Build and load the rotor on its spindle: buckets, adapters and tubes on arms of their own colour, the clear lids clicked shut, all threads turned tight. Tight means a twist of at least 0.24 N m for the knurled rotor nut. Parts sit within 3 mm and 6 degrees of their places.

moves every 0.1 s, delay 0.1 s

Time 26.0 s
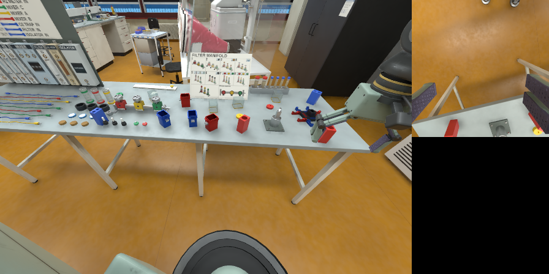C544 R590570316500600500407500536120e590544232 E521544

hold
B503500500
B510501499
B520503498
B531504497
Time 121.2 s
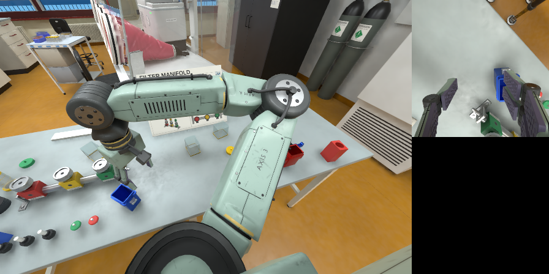C546 R447600307500600500452501412069e539545318 E483546

R462516481500495501500
R476519488500497501500
R489516494
R496509498
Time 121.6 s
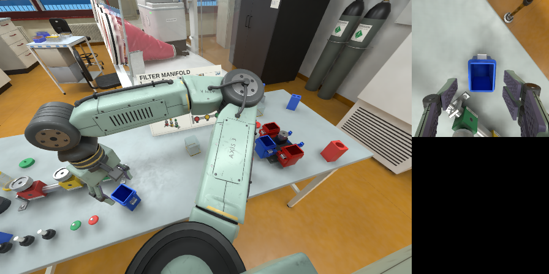C546 R434606300501600500458501409069e520546327 E483546

hold
hold
hold
R500512501
R501523501
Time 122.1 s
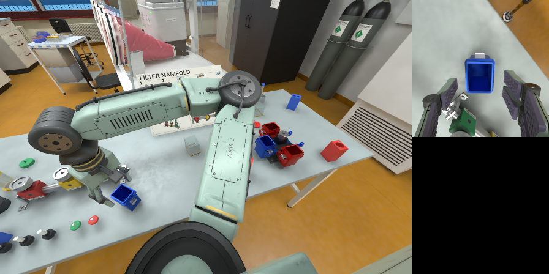C546 R433608299500600500458500409069e519547328 E483546

R501524500
R500519500e498504502
R500510500
R500504500
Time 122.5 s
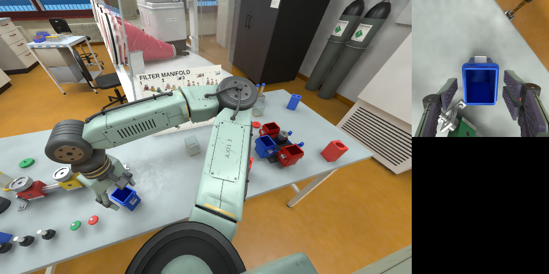C546 R433616299500600500458500409069e519550329 E483546

hold
hold
R500500500500501500460
R500500500500501500460
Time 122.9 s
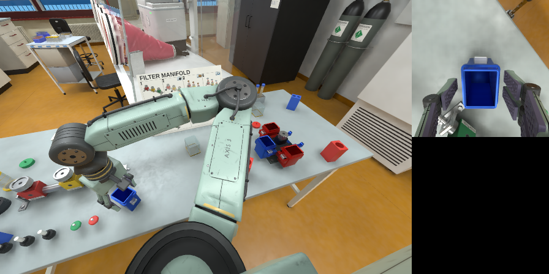C546 R433619299500600500458500409069e519551329 E483546

R500500500500500500460
R500500500500500500460
R500500500500500500460
R500500500500500500490
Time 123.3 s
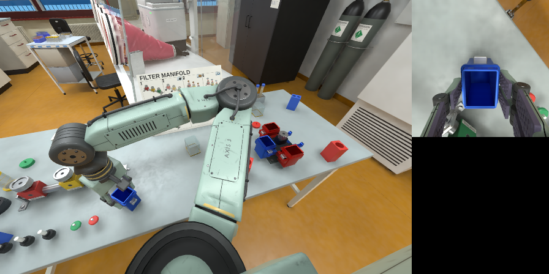C546 R433619299500600500457500410052e519550329 E483546

R500500500500500500490
R500500500500500500490
R500498500
R500489500
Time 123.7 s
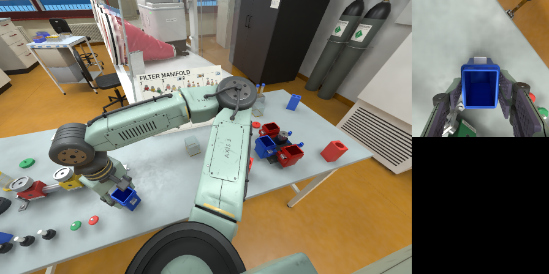C546 R433619299500600500457500410052e519550329 E483546

R501477500
R503461501500502500500
R505450502500504500500e506496497
R511447505500504500500e510498496
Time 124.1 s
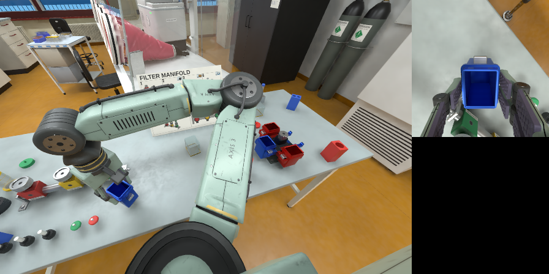C546 R434607300500600500455500411052e520547328 E483546

R518449508500505499500e517491491
R529455511500505499500
R538464513500506499500e539490479
R545477517500506500500e547498475
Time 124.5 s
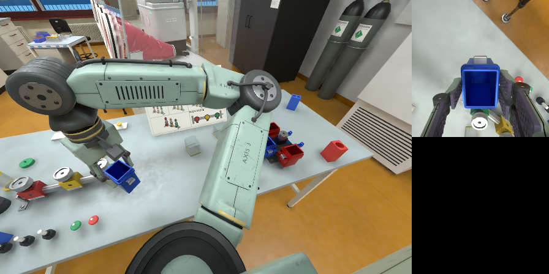C546 R443586303499600500449500414052e528545324 E483546

R551487519500506500500e550510475
R553495520500507499500e550511471
R553498520500507499500e550503461
R554499520500507499500e548500455
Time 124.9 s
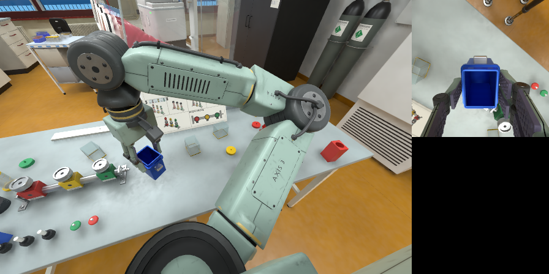C546 R464581311499600500441500419052e548547313 E483546

R553498519500507499500e542499453
R554498520500508499500e536500453
R554498520500508499500e531498452
R554498520500508500500e525497454
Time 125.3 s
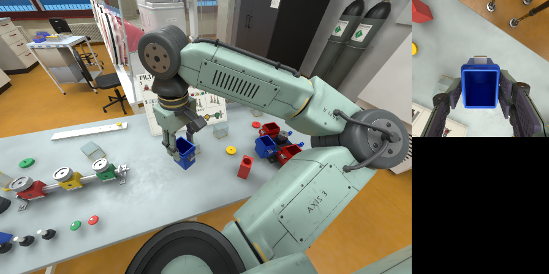C546 R487580320500600500433499426052e567548294 E483546

R552498520500508500500e519494456
R553498521501509499500e515494459
R552498520501508499500e511500469
R553498520500508499500e508497471
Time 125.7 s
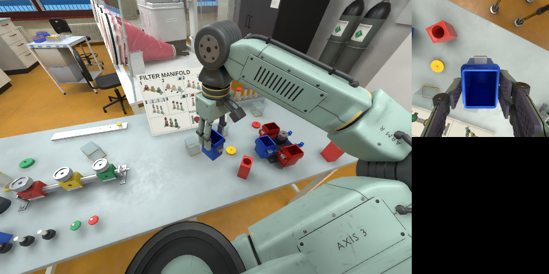C546 R509580328499600500425499434052e576546276 E483546

R554498520500508500500e505493473
R553498520501508499500e504497480
R552498520501508499500e504503488
R553498521500508499500e503505494
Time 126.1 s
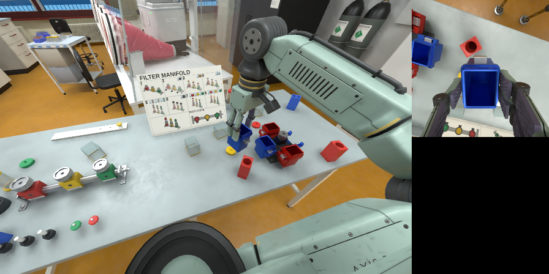C546 R529579336499600500418499442052e579546265 E483546

R553498520500508499500e502504497
R553498520501507499500e501503500
R552498520501507499500e500502504
R552499520500507499500e499502508
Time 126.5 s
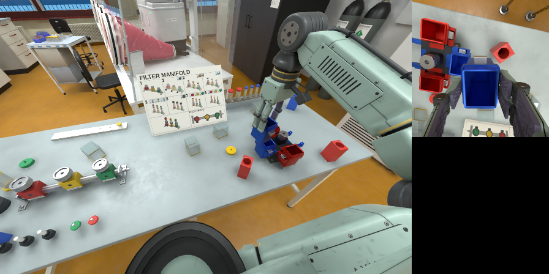C546 R554578345499600500412499453052e580547264 E483546

R553499521500507499500e498502511
R552499521501506499500e497501514
R552499521501506499500e496501517
R552500521501505499500e494500521
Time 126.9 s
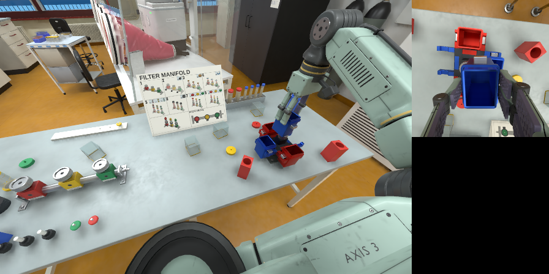C546 R576578353499600500408499461052e579548268 E483546

R550505520500505499500e493502525
R540518517500505499500e496508519
R529531513501504499500e501514511
R515534507501502499500e504515500
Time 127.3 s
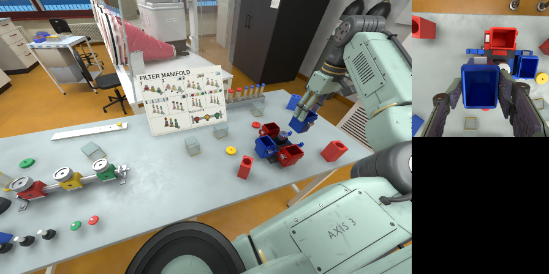C546 R594581360499600499405498468052e577550277 E483546

R505528503500501499500e505515498
R499516502500501499500e503508498
hold
hold
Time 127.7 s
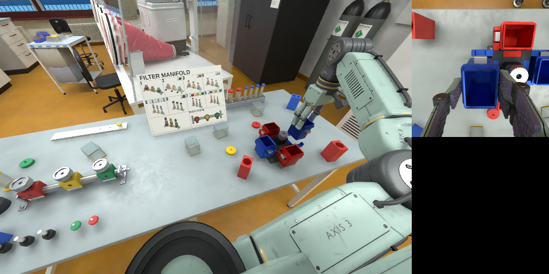C546 R598593362500600500405500470052e578556277 E483546

hold
hold
R500505500
R500510500
R500512500
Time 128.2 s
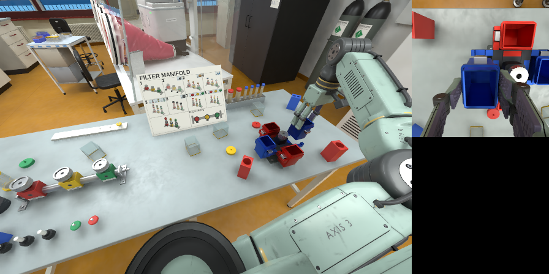C546 R598593362500600500405500470052e579556277 E483546

R500509500
R500507500
R500506500501500500500
hold
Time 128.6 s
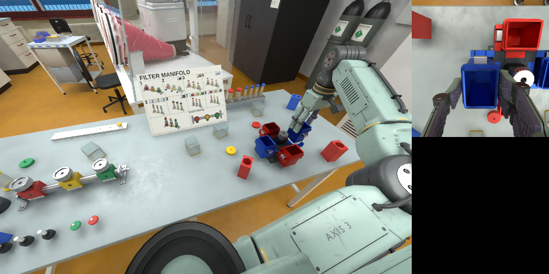C546 R598598362500600500405500470052e579558276 E483546

hold
hold
hold
R500512500
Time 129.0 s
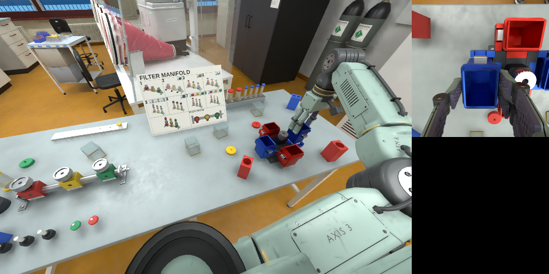C546 R598599362500600501405500470052e580559276 E483546

R500523500
R500526500
R500520500e502507496
R500515499
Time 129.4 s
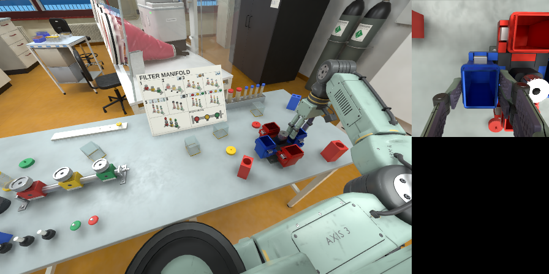C546 R598608362500600501405500470052e581563275 E483546

R500510499
R500505500
hold
hold
R500502500500500500515
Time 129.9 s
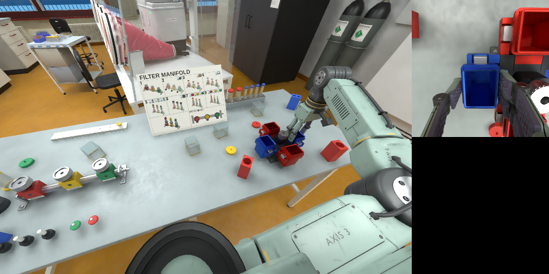C546 R598611362500600501405500470052e581565274 E483546

hold
hold
hold
hold
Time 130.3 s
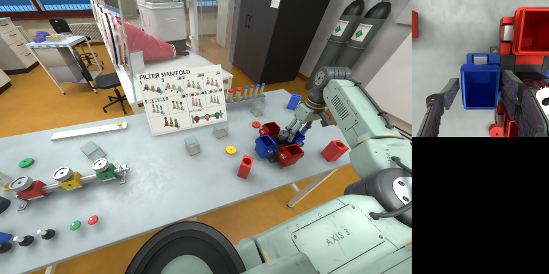C546 R598611362500600501405500470067e582565274 E483546

hold
R500493500500500500488
R500480500
R495467497500502500500
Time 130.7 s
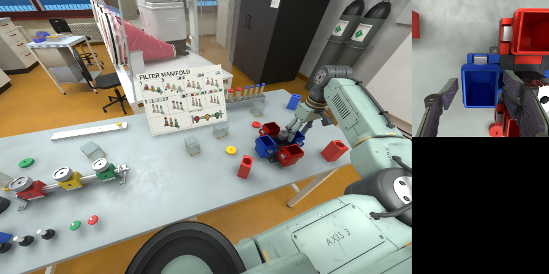C546 R598609362500600501405500470064e581564274 E483546

R486459492500506500500e498479496
R474465486500510500500e500479486
R461478479499514500500e503486477
R454493474499517500500e505493473
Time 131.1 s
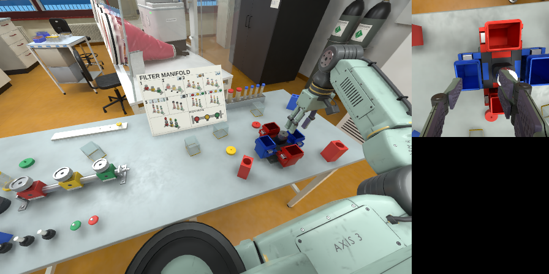C546 R592596359500600501402500478055e581557271 E483546

R452502473499518501500e505497474
R452506473500519501500e504498476
R453507474500519501500e503498479
R454507474499519501500e502498482
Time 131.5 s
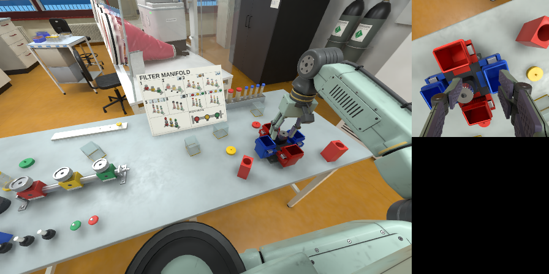C546 R570595347501600501400501507055e583555260 E483546

R452507473499519502500e500495484
R451509473499518502500e500495485
R452513474500516501500e500496488
R460518478500512501500e500499492
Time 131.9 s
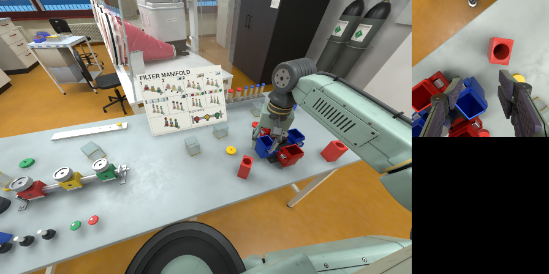C546 R553598337501600500405501530055e583553253 E483546

R474521486499507501500
R487517493499504502500
R495509498
hold
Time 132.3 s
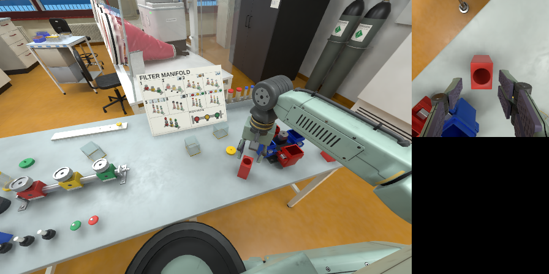C546 R541606330500600500409500542055e583553250 E483546

R499500500
hold
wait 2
R500508500
R499516500
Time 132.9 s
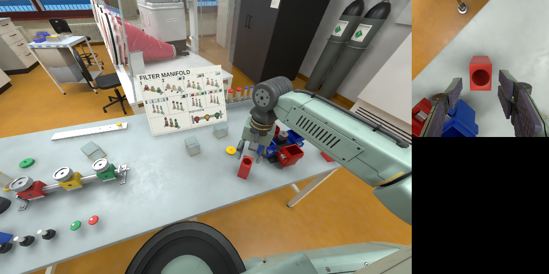C546 R541606330500600500409500542055e584554250 E483546

R499517500
R499514500
R500508499
R500503500
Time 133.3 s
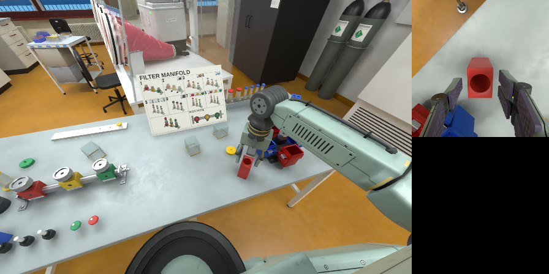C546 R540612330500600500409500542055e584557251 E483546

hold
hold
R500500500500500500460
R500500500500500500460
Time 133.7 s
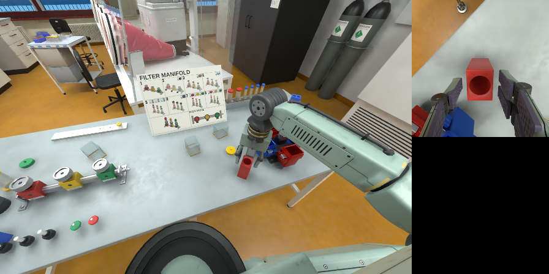C546 R540613330500600500409500542055e584558251 E483546

R500500500500500500460
R500500500500500500460
R500500500500500500461
hold
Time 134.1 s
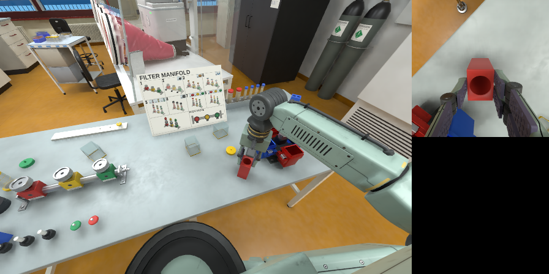C546 R540613330500600500409500542038e584558251 E483546

hold
hold
R500498500
R500490500
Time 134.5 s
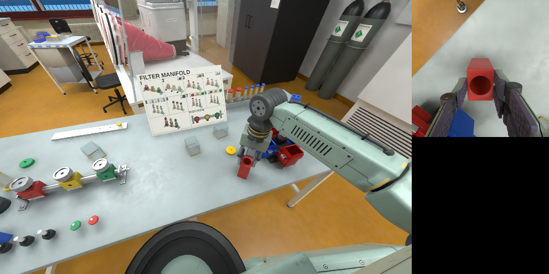C546 R540613330500600500409500542038e584558251 E483546

R500480500500502500500e497487499
R502467500500506500500e495480497
R504457500500510500500e493476497
R511453502500515500500e492475496
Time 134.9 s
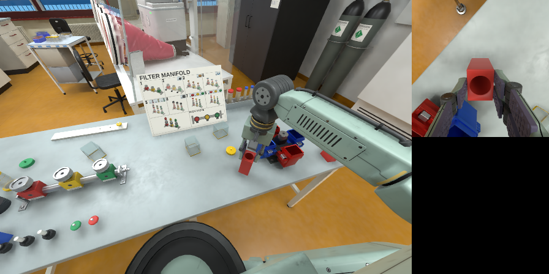C546 R540605330500600500411500546038e583553250 E483546

R519453504500518500500e491475496
R529459506500520500500e494485498
R537467508500521500500e496491499
R544476509500522500500e499498502
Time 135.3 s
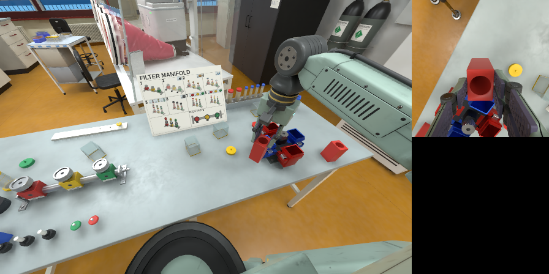C546 R550584332499600500428499569038e580544249 E483546

R548482510500522499500e500499504
R550486511500521499500e499497505
R550491511500520499500e500501508
R549500510500518499500
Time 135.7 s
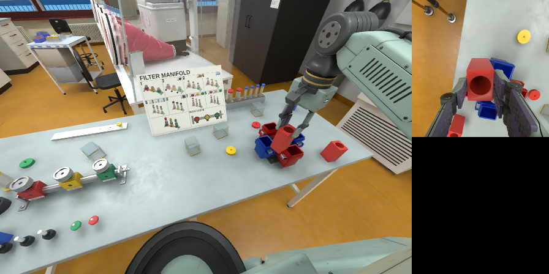C546 R567577336499600500449499586038e580543250 E483546

R544510509500514499500
R529517506500509499500
R513520503500505499500
R504515502
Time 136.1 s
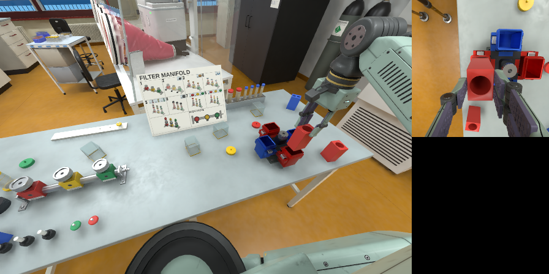C546 R585581339499600500470500595038e581546253 E483546

hold
hold
hold
R500503499501500500500
R500507499
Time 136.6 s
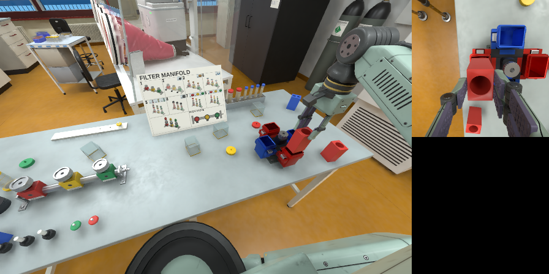C546 R586583340500600500470500596038e582548253 E483546

R501509500
R500508500
R500505500
hold
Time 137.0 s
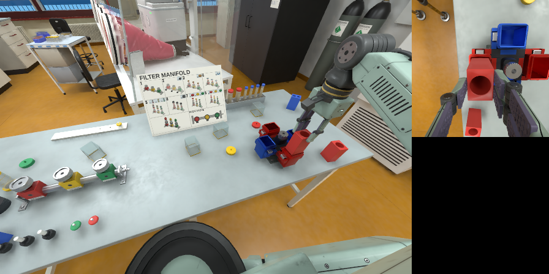C546 R586587339500600501471499596038e582550252 E483546

hold
hold
R500509500e500500497
R500518500
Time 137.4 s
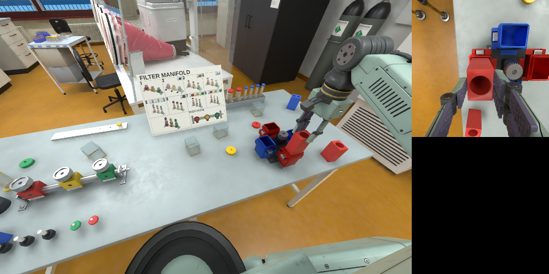C546 R586587339500600501471499596038e582550252 E483546

R500524500
R500526500
R500527500
R500526500
